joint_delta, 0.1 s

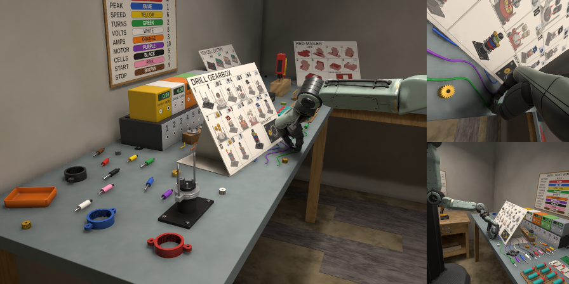R joints -29 -6 90 -39 -55 19, 512 103 20, 13 -45 -88, 97 26 1, 2, tips 19 41 148, 21 72 151, 8 53 87, -13 48 77. Torso joints 819. Base. Camera -480 778 443, 88 -34 -34, -35 -94 1

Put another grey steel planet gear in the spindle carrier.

R502499503505495493498t500506499i501492498m500500497r500500498 B500500500
